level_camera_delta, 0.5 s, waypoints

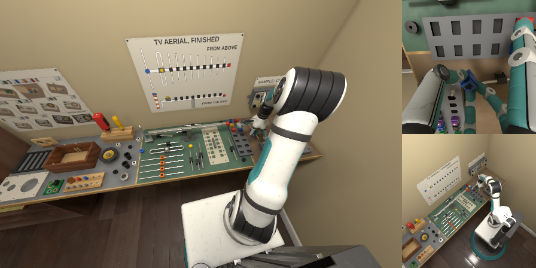R 335 656 555, 0 100 0, 74 0 67, 20, tips 0 -18 145, 100 -32 140, 8 16 146, -8 16 145, -93 -30 144. Base. Camera 758, 0 77 64, 100 0 0

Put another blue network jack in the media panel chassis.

R609500438499418500499t500537468i500500501m486468474r514469475l503501501 B500500500
